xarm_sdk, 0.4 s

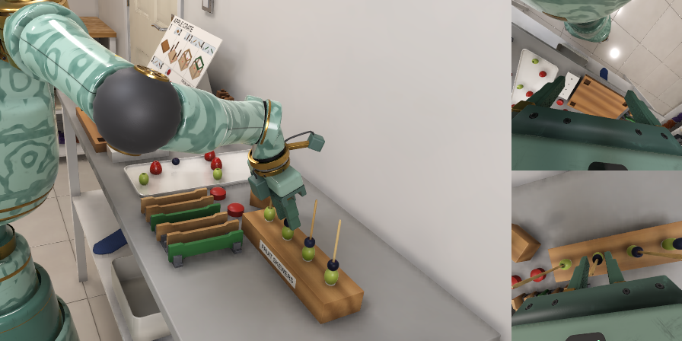R 354 -522 88, 35 -14 -93, -33 -94 1, 30. L 255 138 282, 0 0 -100, 0 100 0, 110. Base. Camera -282 -969 548, 69 58 -43, 67 -74 8
right.set_servo_cartesian([354.0, -522.2, 87.8, 179.1, -22.2, -18.9])
right.set_gripper_position(229)
left.set_servo_cartesian([255.4, 137.8, 282.2, 180.0, -0.1, -180.0])
left.set_gripper_position(850)
base.move(0.0, 0.0, 0.0)

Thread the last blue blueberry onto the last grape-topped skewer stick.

right.set_servo_cartesian([344.2, -477.0, 117.7, 179.7, -22.7, -25.9])
left.set_servo_cartesian([255.4, 137.9, 282.2, 180.0, 0.0, -180.0])
base.move(-0.1, 0.1, 0.0)
